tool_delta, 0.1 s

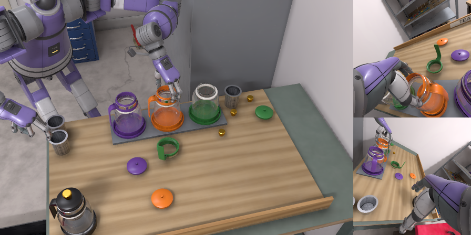R -445 876 734, 0 100 1, 98 0 -21, 96, tips 15 -10 124, 23 103 125, 7 104 126, -10 40 66. L -39 952 987, -1 100 1, -68 -1 73, 68, tips 15 -5 125, 23 -88 125, 5 -88 125, -10 -43 55. Base. Camera 1125, 0 74 67, 100 0 0

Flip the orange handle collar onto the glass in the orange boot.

R500501500t500500500i500500500m500499500r500500499 L499501509499499545485t504444483i498531495m501528493r500500500 B500500500
